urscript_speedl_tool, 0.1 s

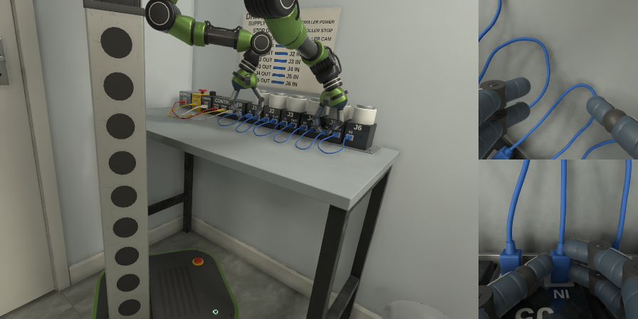R 323 192 981, -5 99 9, -87 -9 48, 8, tips 0 -12 144, 12 13 146, -12 14 147. L 47 159 1023, 21 98 -1, -98 21 -3, 46, tips 0 32 145, 12 -31 146, -12 -31 146. Base. Camera 1062, 3 32 95, 100 -8 0

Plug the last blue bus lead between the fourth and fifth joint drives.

speedl(in_tool([0.003, 0.013, -0.062, 0.00, 0.00, 0.00]), a=5) # right
rq_move(187) # right
set_thumb([0.000, -0.162, 0.021]) # right
set_index([0.000, 0.150, 0.010]) # right
set_middle([0.000, 0.150, 0.010]) # right
speedl(in_tool([0.005, 0.004, -0.014, 0.11, 0.04, -0.01]), a=5) # left
rq_move(161) # left
set_thumb([0.000, 0.000, 0.000]) # left
set_index([0.000, 0.000, 0.000]) # left
set_middle([0.000, 0.000, 0.000]) # left
set_base([0.000, 0.000, 0.00])
